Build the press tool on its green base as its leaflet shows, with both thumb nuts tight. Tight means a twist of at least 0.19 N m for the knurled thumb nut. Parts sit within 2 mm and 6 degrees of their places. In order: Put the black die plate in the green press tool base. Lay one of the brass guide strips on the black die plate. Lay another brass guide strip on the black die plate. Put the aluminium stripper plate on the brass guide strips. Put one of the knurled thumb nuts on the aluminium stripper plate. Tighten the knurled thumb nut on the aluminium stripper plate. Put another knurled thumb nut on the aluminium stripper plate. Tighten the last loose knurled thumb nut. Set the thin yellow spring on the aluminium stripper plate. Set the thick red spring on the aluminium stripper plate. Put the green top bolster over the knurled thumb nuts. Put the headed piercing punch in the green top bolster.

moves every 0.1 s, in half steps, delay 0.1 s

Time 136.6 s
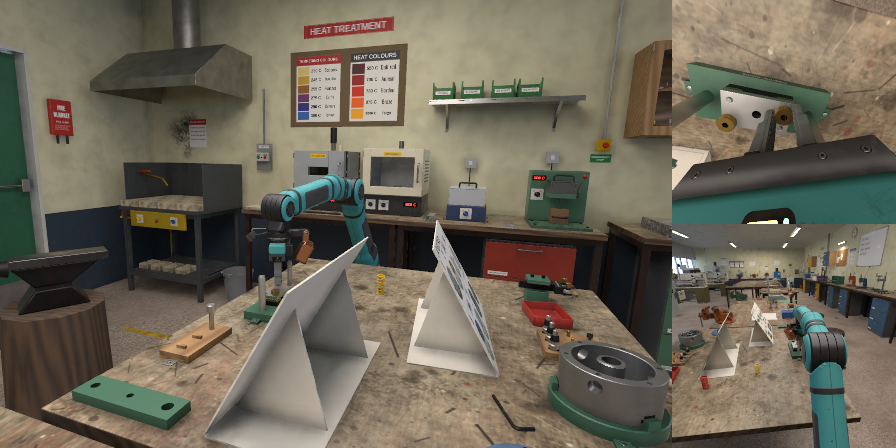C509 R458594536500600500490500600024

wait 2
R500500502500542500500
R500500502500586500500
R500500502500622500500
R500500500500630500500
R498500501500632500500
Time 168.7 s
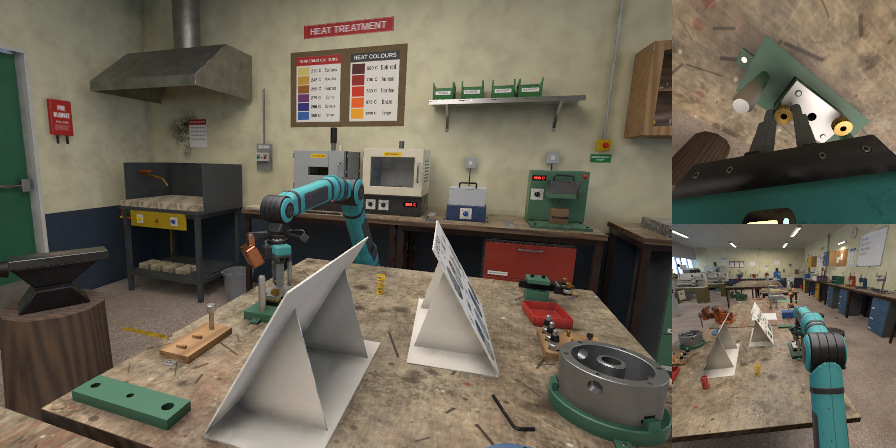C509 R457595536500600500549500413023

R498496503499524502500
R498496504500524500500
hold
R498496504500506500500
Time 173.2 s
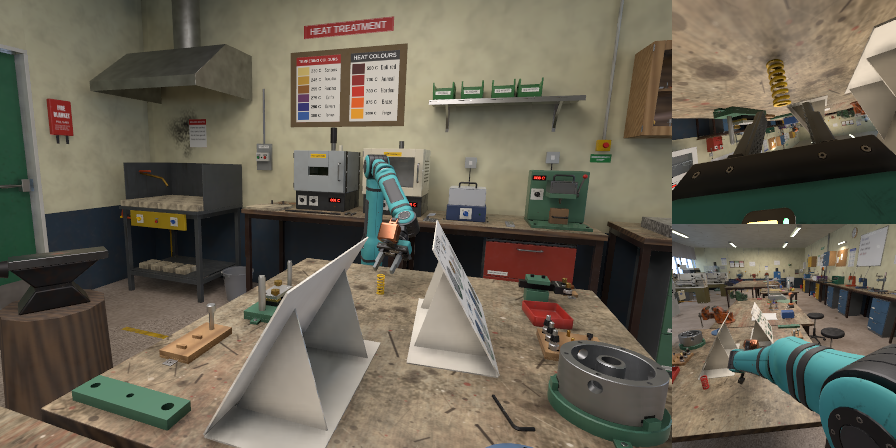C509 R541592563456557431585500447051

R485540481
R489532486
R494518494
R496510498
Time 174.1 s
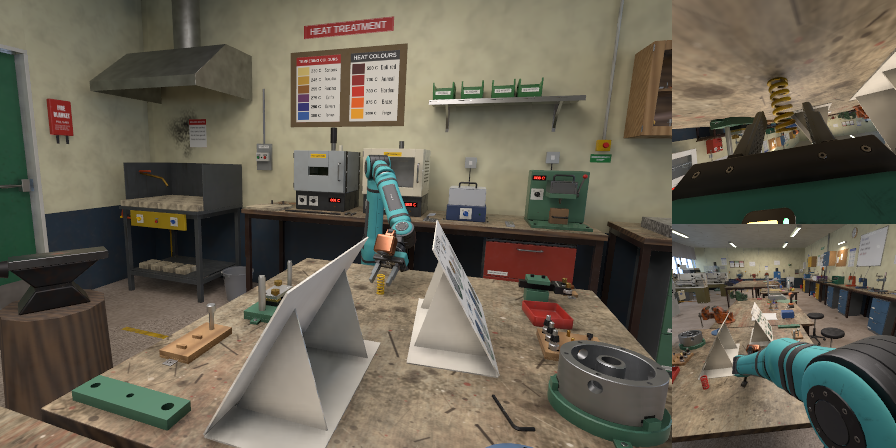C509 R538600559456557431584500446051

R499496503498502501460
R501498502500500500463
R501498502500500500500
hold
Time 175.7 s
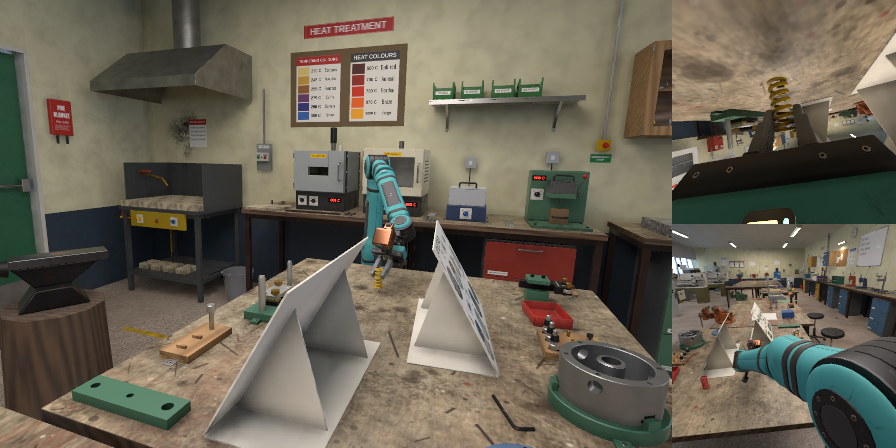C509 R533591558455557431584500446026

R384436480498506501500
R380440478498506501500
R377444478498506501500
R376446478500506500500
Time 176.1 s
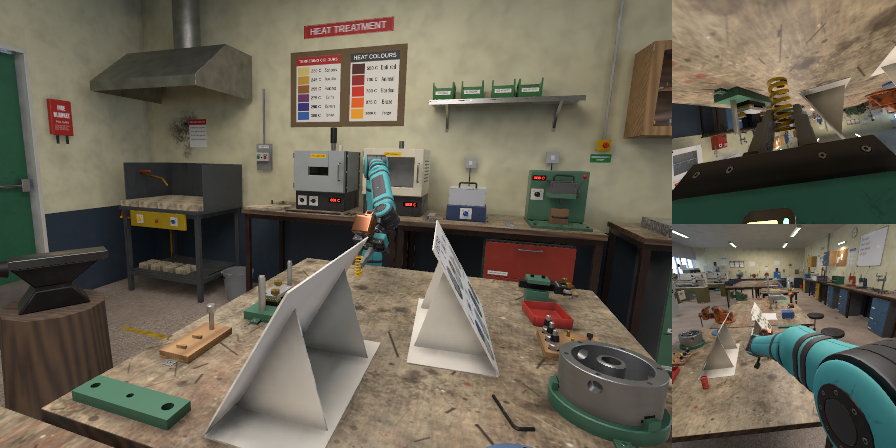C509 R517582554454557432583500444026

R376446479
R377446479498506501500
R377446480498506501500
R377446480498506501500
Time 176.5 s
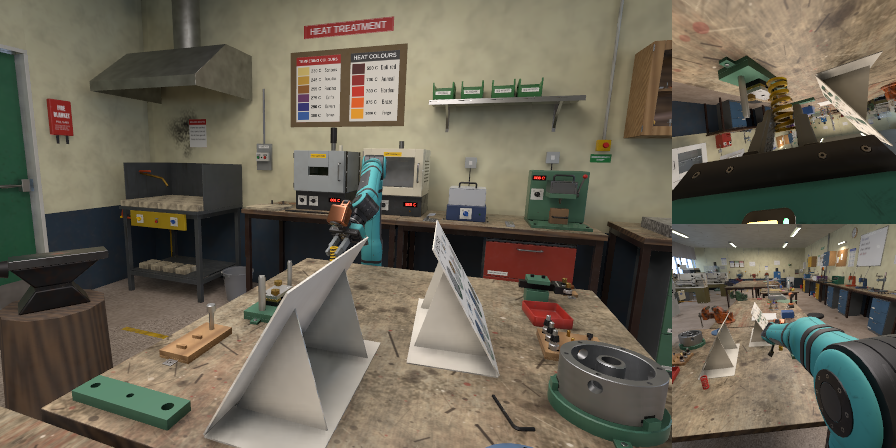C509 R493572550452557434581500441026

R376452480498506501500
R377458480
R391478482498504501500
R412498484498504501500
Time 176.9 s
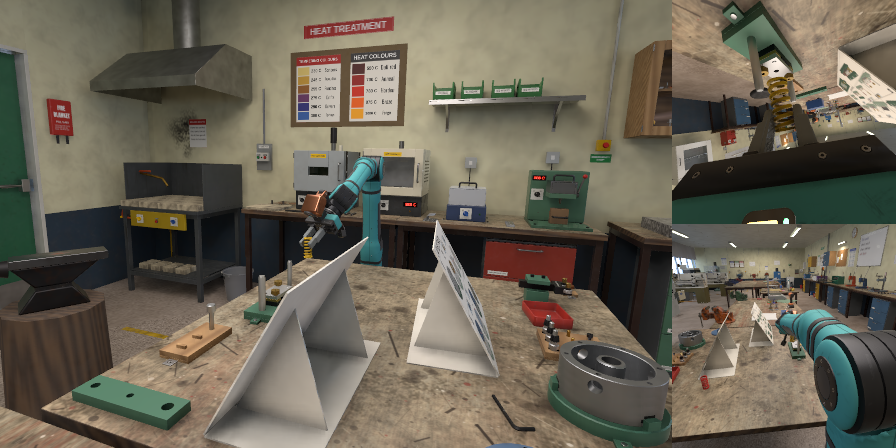C509 R475565546450557435579500439026

R447508491
R475508497
hold
hold
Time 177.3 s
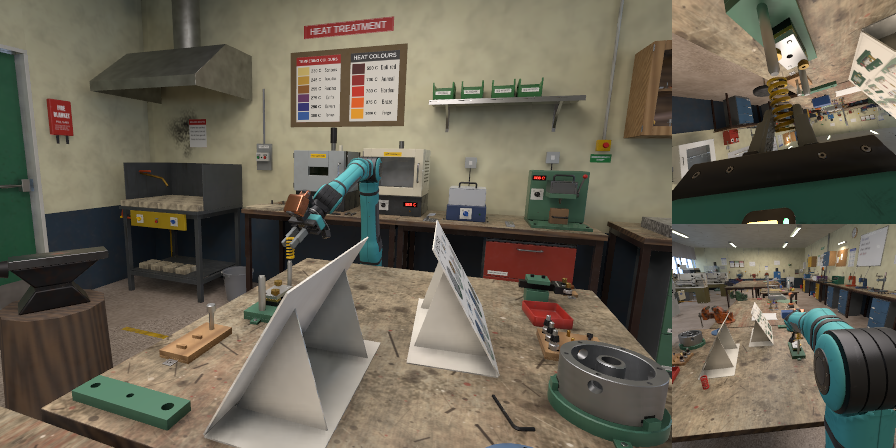C509 R463566544449557436578500438026

hold
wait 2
R501502502502500499500
R500506500
R500510500
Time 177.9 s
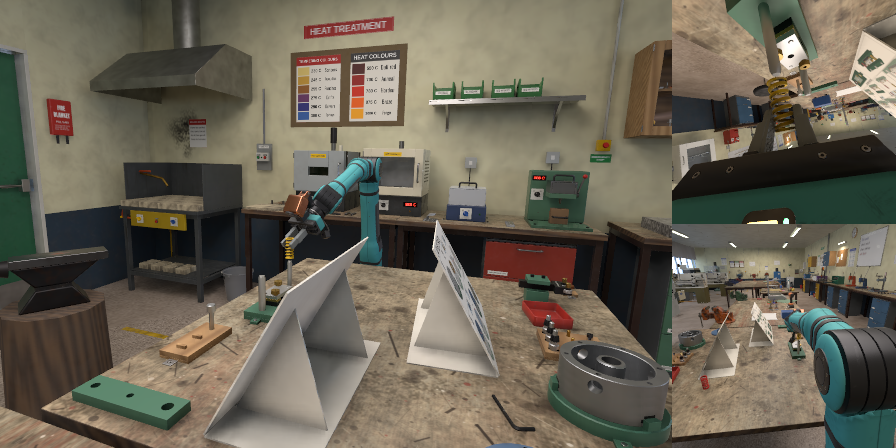C509 R463566544449557436578500437026

R500510500
R500510503
R501514502
R500526503
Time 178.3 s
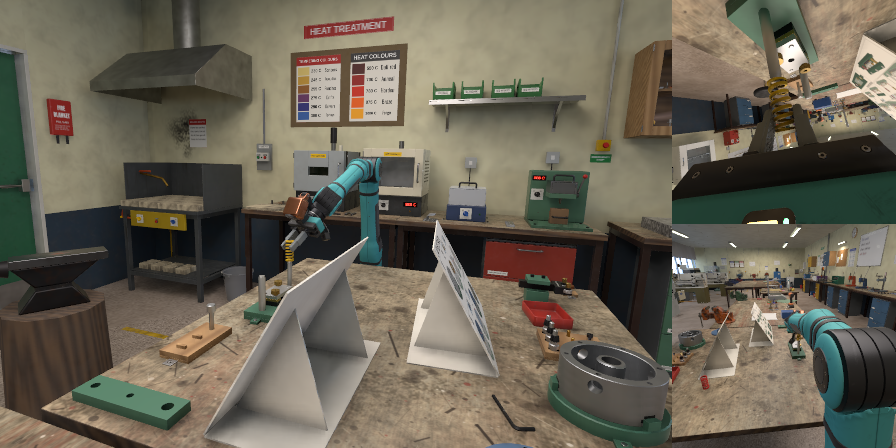C509 R463569544449557436578500437026

R500540503
R500554503
R500562503
R501564502
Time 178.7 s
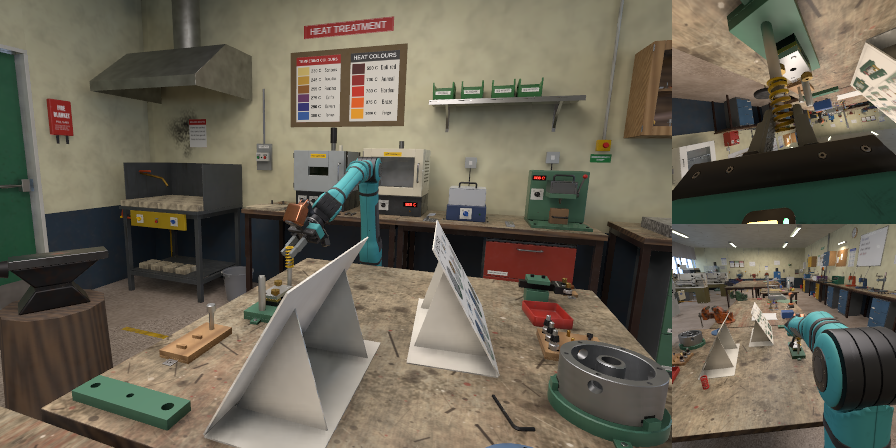C509 R463576544449557436578500437026

R501564502
R502562503
R500560503
R500546503
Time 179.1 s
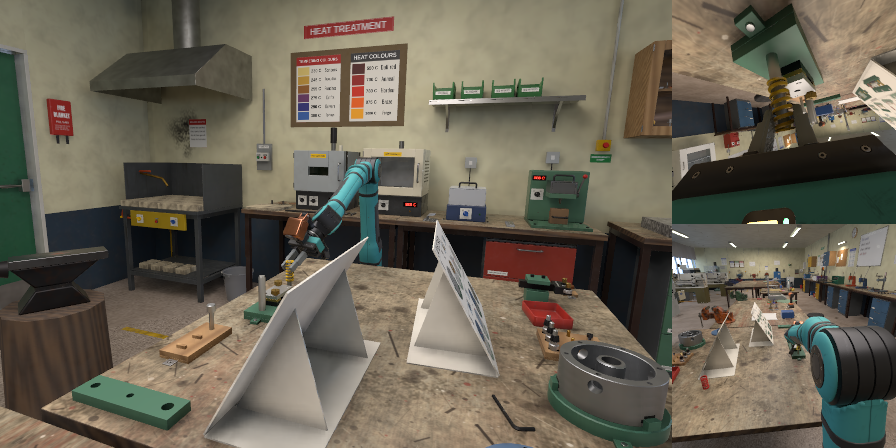C509 R463587544449557436578500437026

R500532503
R500516503
R500508503
R500502503
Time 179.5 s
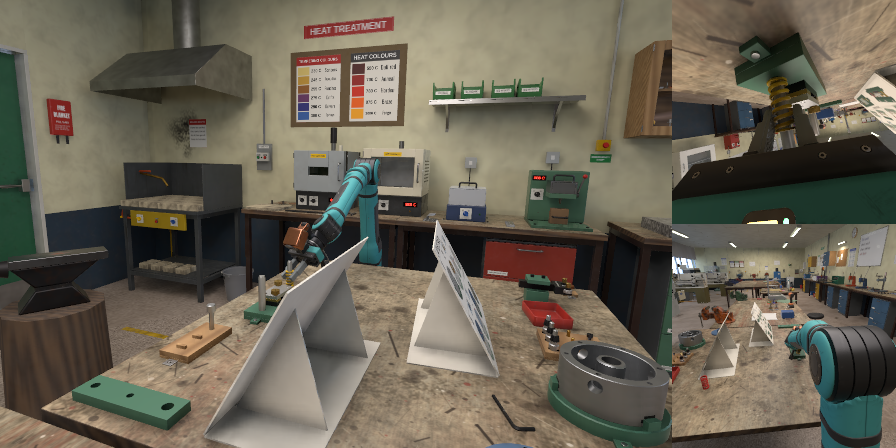C509 R463593544449557436578500438026

hold
hold
hold
R500498503500500500511
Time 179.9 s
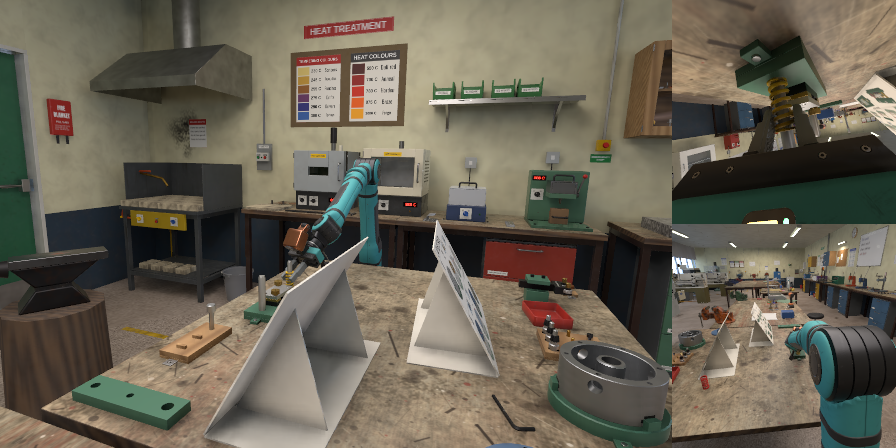C509 R463594544449557436578500437026

hold
hold
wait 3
R506482508
R512464516
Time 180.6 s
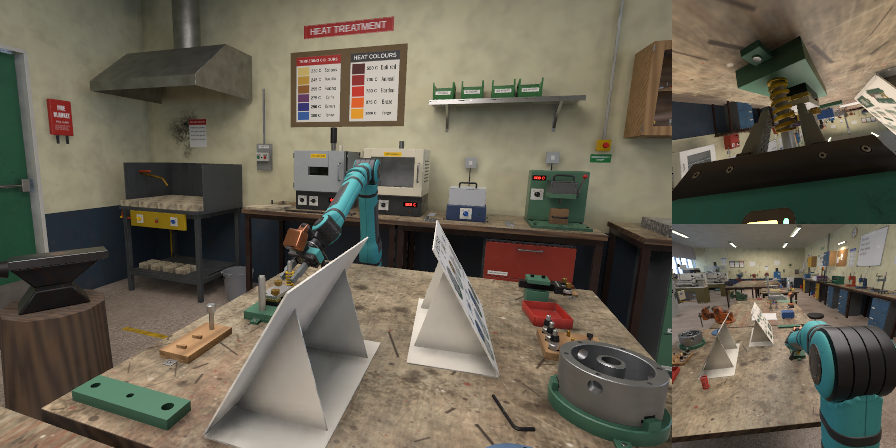C509 R463594544449557436578500437037

R531434529500498500500
R551414538500496500500
R582416542500492500500
R608436537500488500500
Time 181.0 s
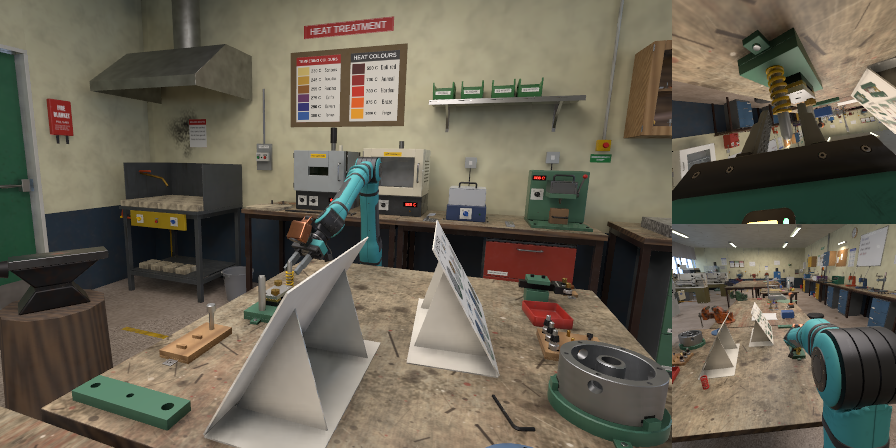C509 R469583548450557435579500438037

R628466528500482500500
R636486519500480500518
R639498517500478500500
R641504515500478500500
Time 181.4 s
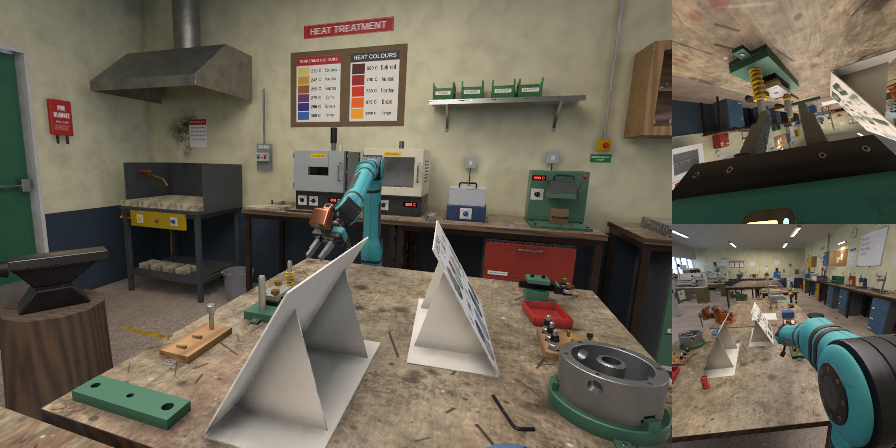C509 R487577552455557431584500445051

R642506516500478500500
R642508515501478497500
R642506515501478497500
R641508515501478497500
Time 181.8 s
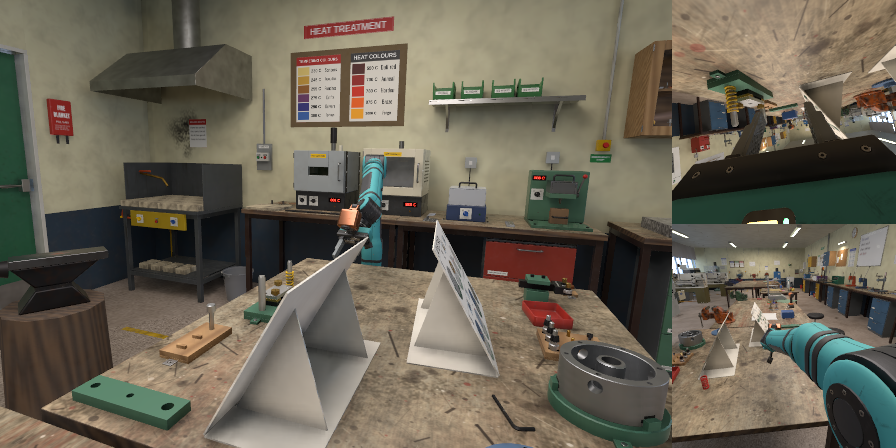C509 R511578555463557427590501456055

R643508514500476500500
R643506514500476500500
R642508514500476500500
R642508515499478498500
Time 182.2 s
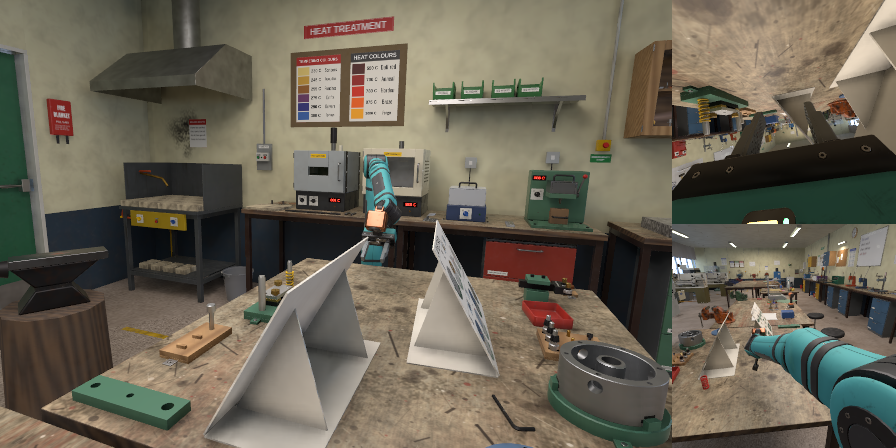C509 R535580557473557423595501467055

R643508515499478498500
R644506517499478498500
R642506517500476498500
R643506517500476498500
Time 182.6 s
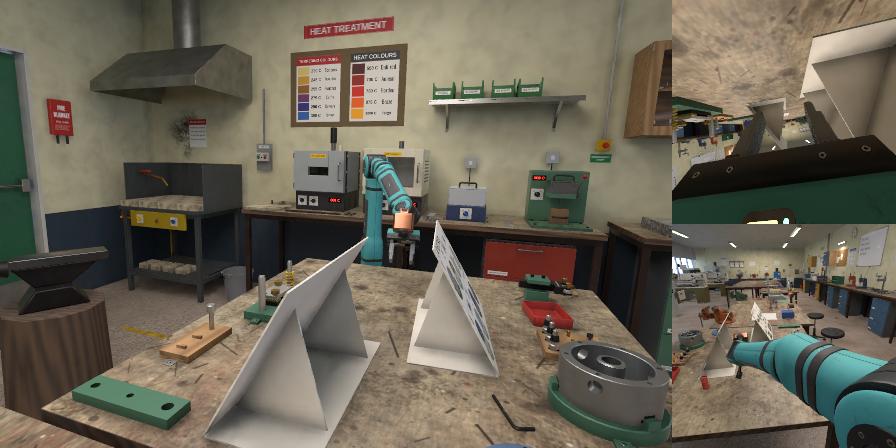C509 R562581559484557420598501481055

R643508515500476500500
R644508516500478500500
R644512512500478500500
R639518509500478498500
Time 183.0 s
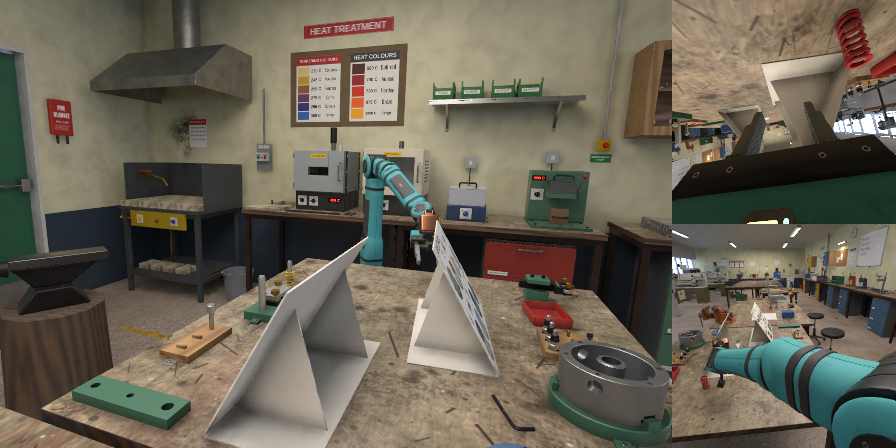C509 R582583562493557418600501492055

R618528502500480498500
R592536494500484498500
R554530493
R526520495
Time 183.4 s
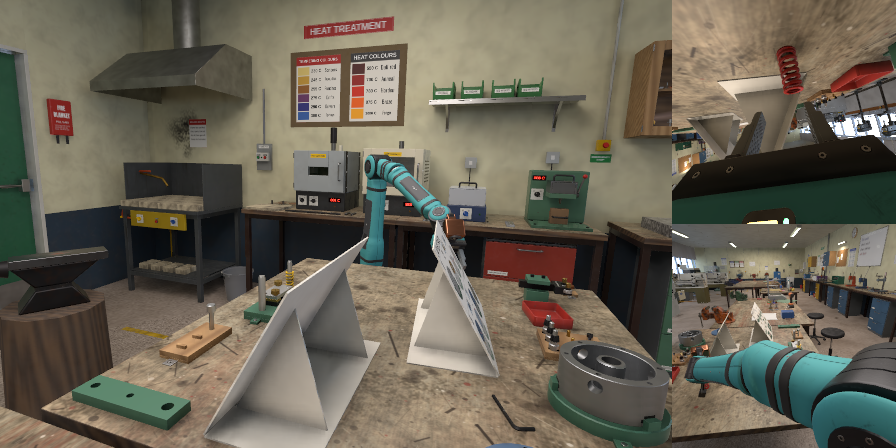C509 R603587562502557418600501503055

hold
hold
R500498502
hold
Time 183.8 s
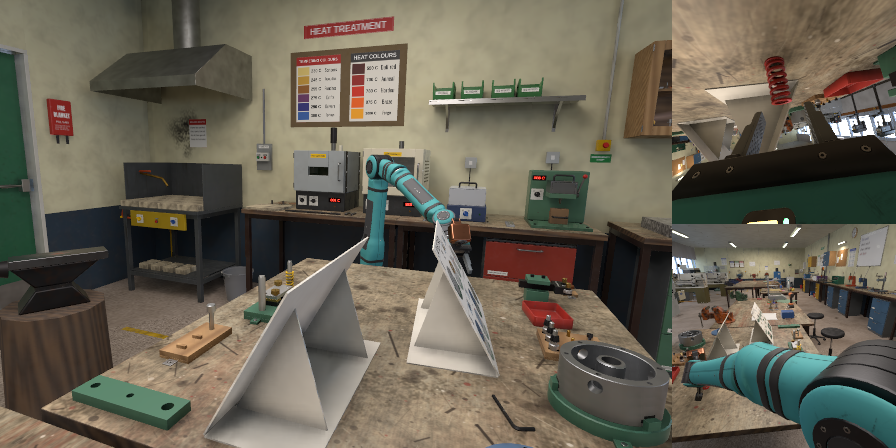C509 R607590561504557418600500505055

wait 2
R498506496
R499518490
R499534482
R499544478
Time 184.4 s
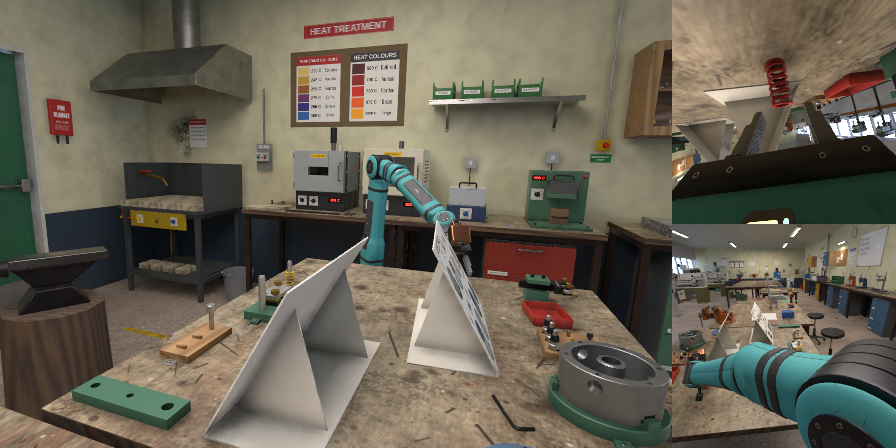C509 R607592559504557418600500505055

R501540480
R501530484
R500516492
R498508496
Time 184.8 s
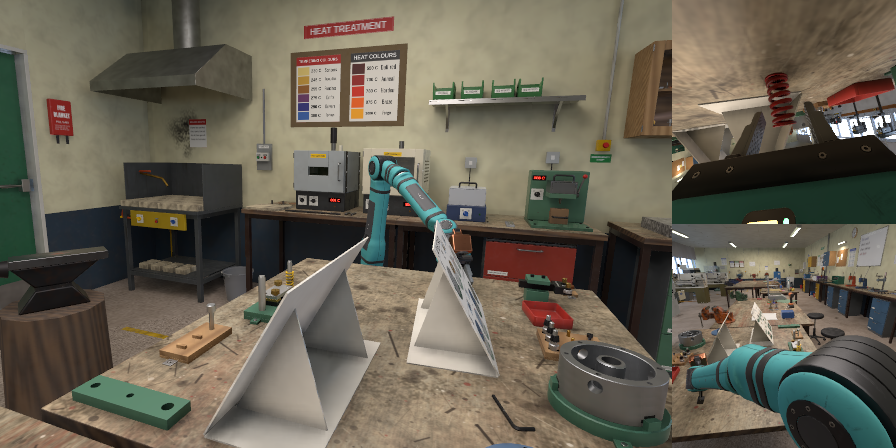C509 R607598556504557418600500505055

R498502500
hold
hold
hold
R500496502500500500460
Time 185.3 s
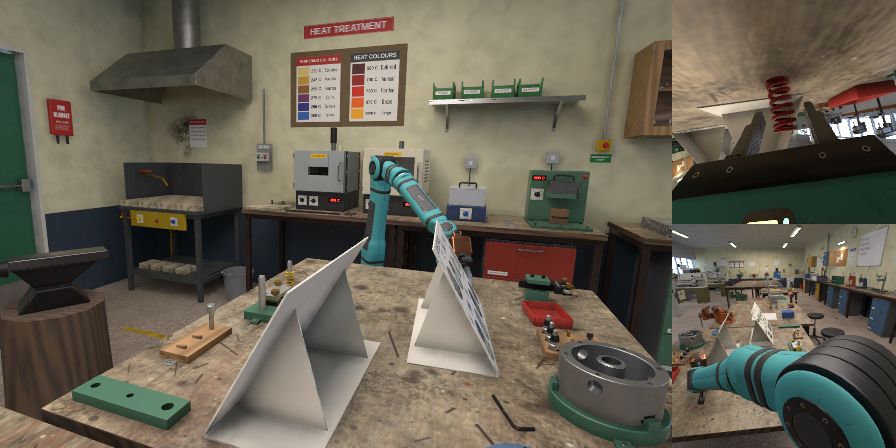C509 R607599556504557418600500505055

R500496502500500500460
R500496502500500500460
R500498502500500500490
R500496502500500500490
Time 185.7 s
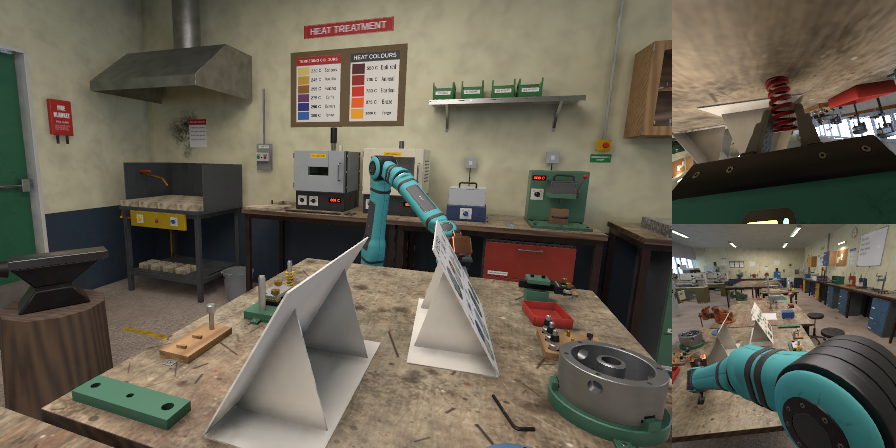C509 R607599556504557418600500505030

R500496502500500500490
hold
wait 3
R500482504
R494464504
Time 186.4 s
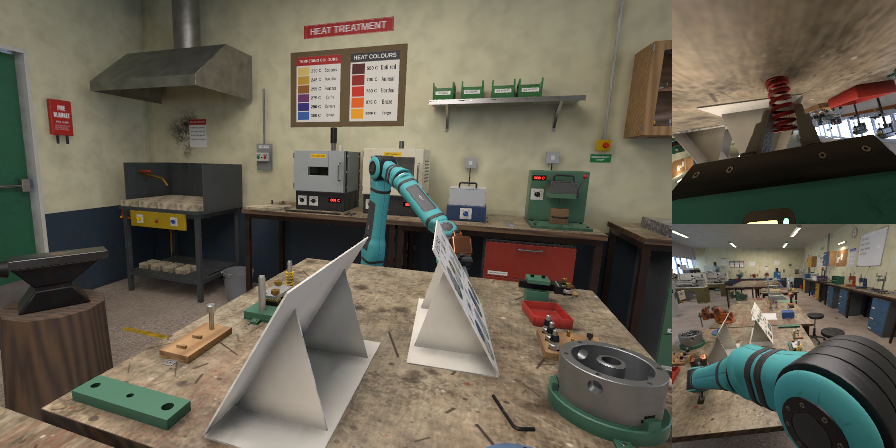C509 R607599556504558418600500505030

R466444502500504500500
R432434501500508500500
R396438499500514500500
R376446500498516500500
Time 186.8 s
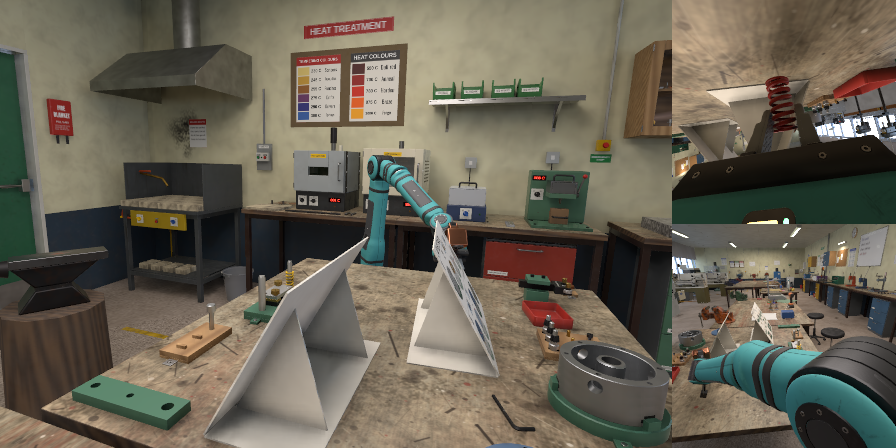C509 R598590555501558418600500502030

R364458498498520500500
R360466493500520502500
R361468487500520502500
R362470481500520502500
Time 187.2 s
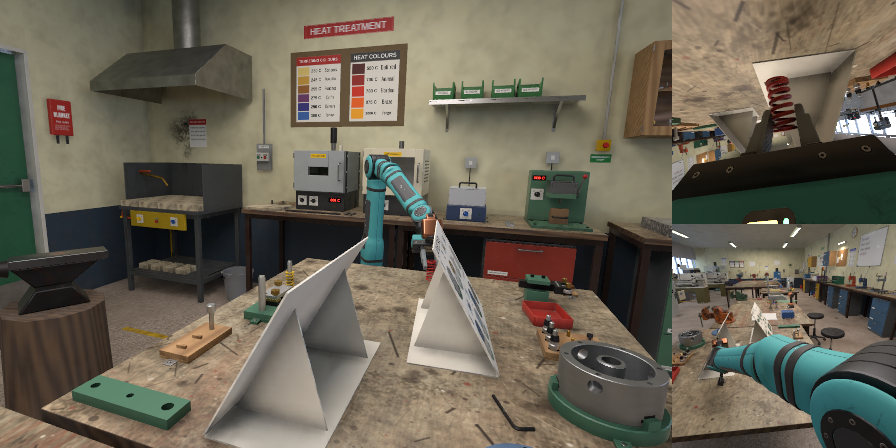C509 R575584554492558419600500491030

R363472474500520500500
R363472468500518500500
R365472461500518500500
R367470456498518502500
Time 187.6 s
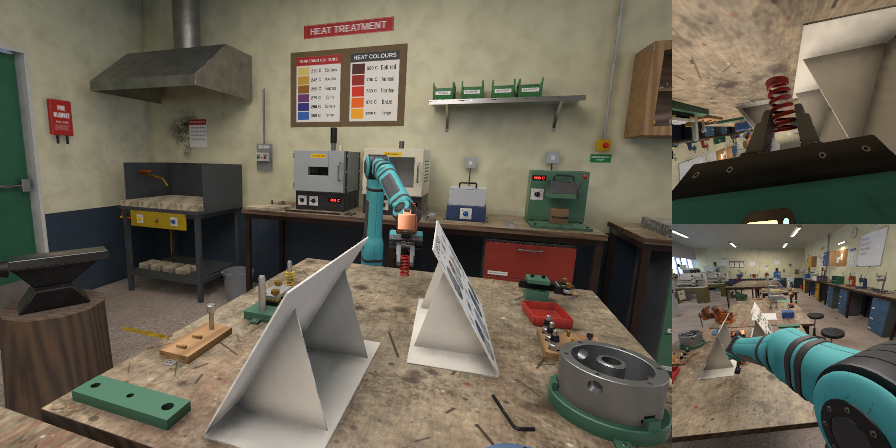C509 R552579549484558420598500481030

R368472452498518502500
R370472449498518502500
R371474446500518500500
R372472442500518500500
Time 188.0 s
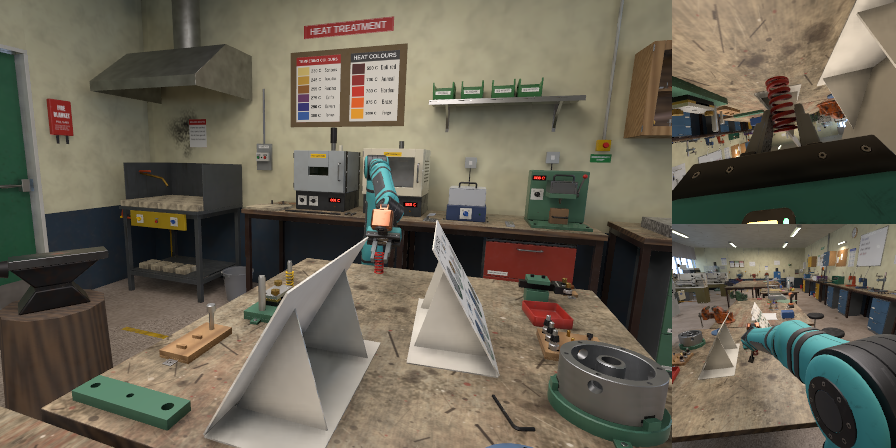C509 R530575540476558422596500471030

R372472443500518500500
R374472443499516503500
R373474443499516503500
R373472444498516501500
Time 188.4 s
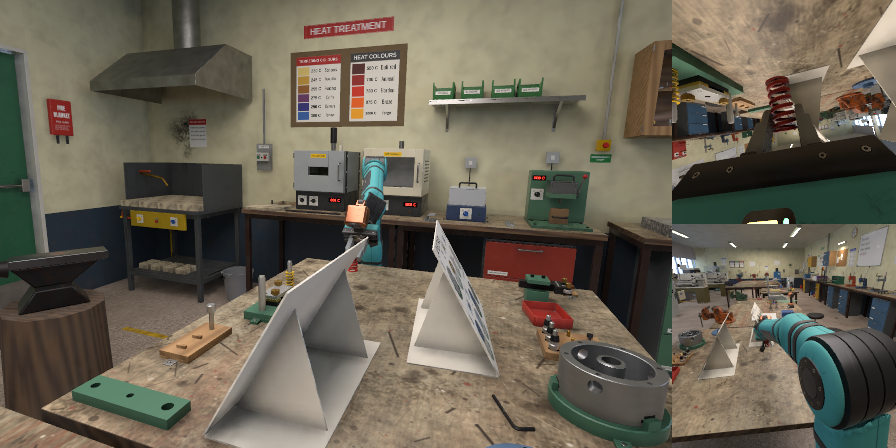C509 R509571530469558425593500462030

R373472444500518500500
R373472444500518500500
R373472445500518500500
R372474445498516501500
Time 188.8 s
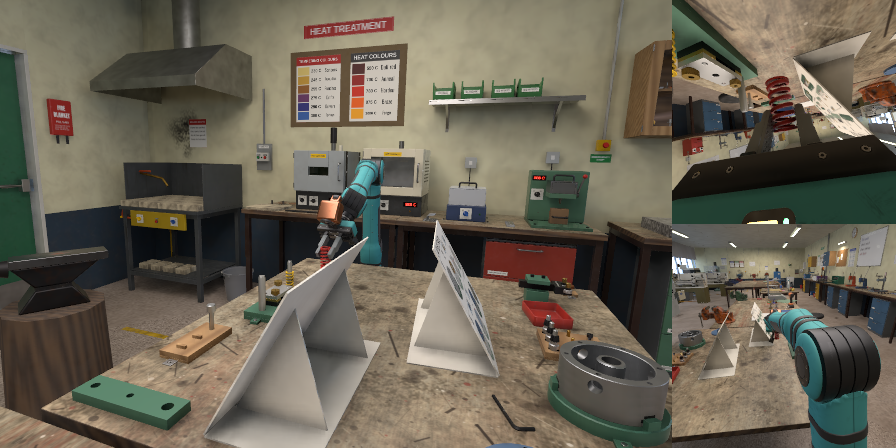C509 R488567520462559428588500453030

R372472446498516501500
R374474447498516501500
R372476448499518503500
R374484449499518503500
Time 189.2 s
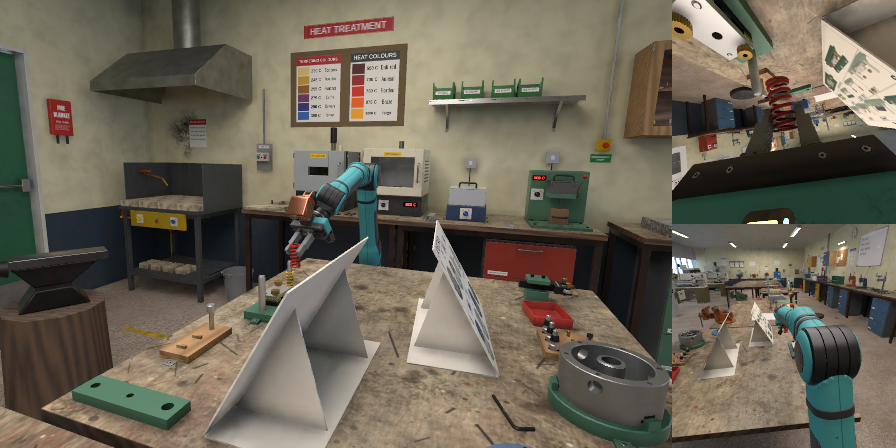C509 R466563511455558432584500445030

R392502456498516501500
R414516467498512501500
R450520482
R475512494
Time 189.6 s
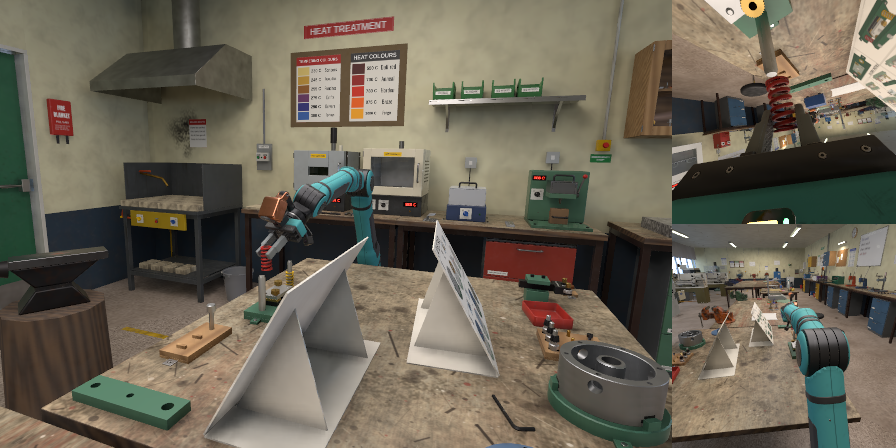C509 R450565504450558436579500439030

hold
R500498503
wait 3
R500502503
R500506503
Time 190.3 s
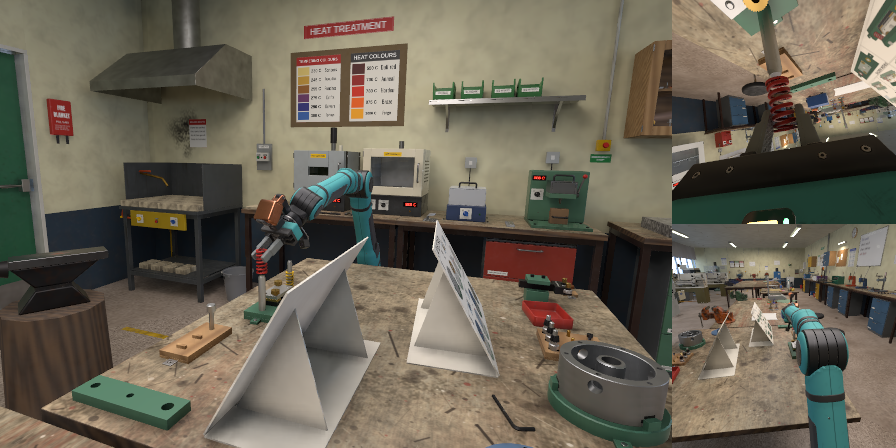C509 R449566504450558436579500439030

R500510503
R500510503
R500510503
R500514503
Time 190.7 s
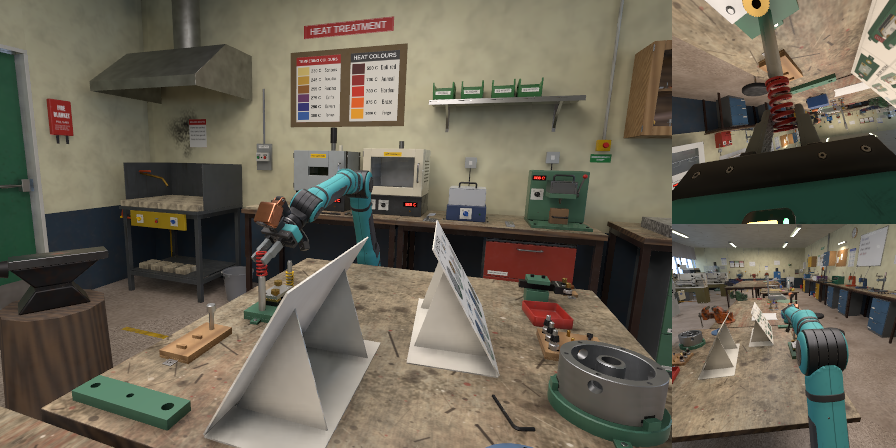C509 R449568504450558436579500439030

R500526503
R500542503
R500554503
R500560503
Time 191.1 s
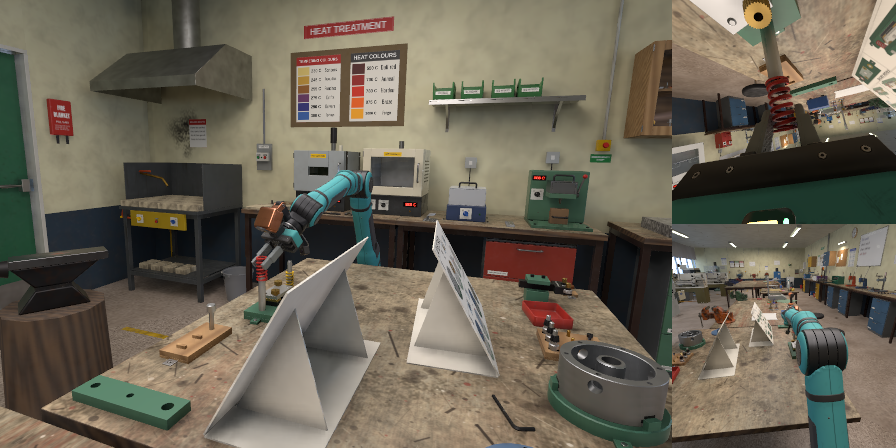C509 R449572504450558436579500439030

R500562503
R500564503
R500562503
R500558503
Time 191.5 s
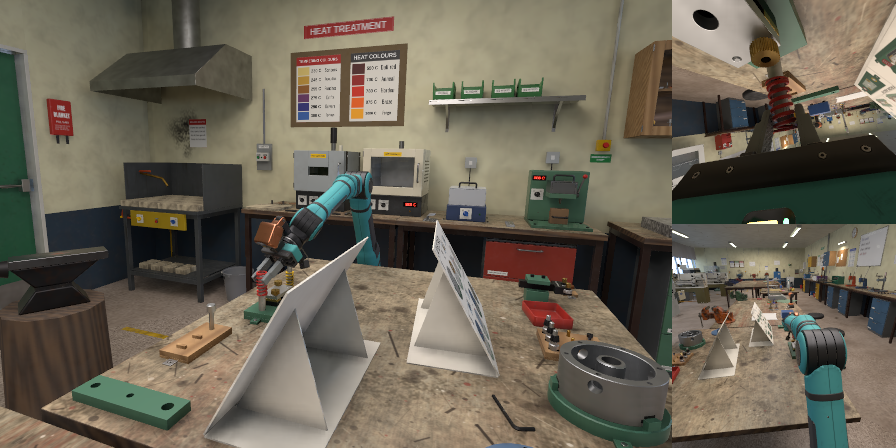C509 R449583504450558436579500439030

R501544504
R500532503
R500514503
R500506503
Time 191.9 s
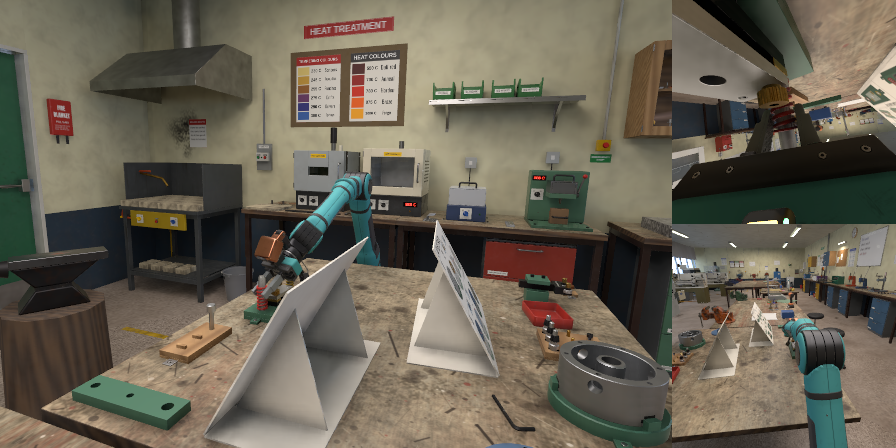C509 R449593504450558436579500439030

hold
hold
R500500503502500499511
hold
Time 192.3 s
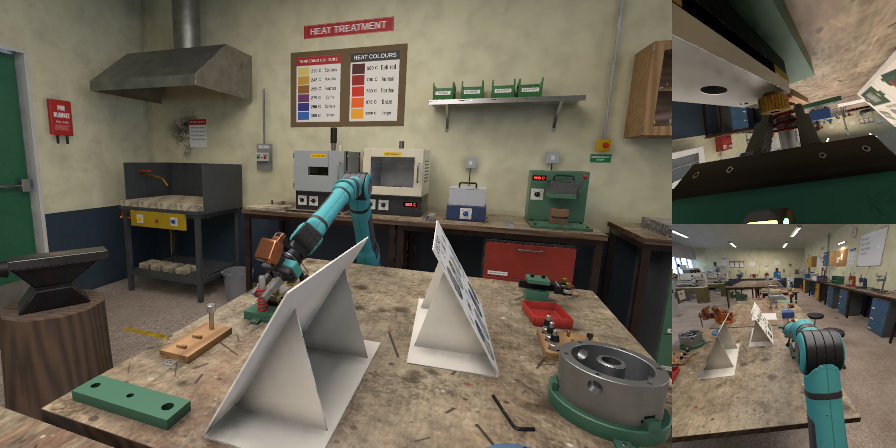C509 R449593504450557435579500439030

hold
hold
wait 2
R503486508
R507472512
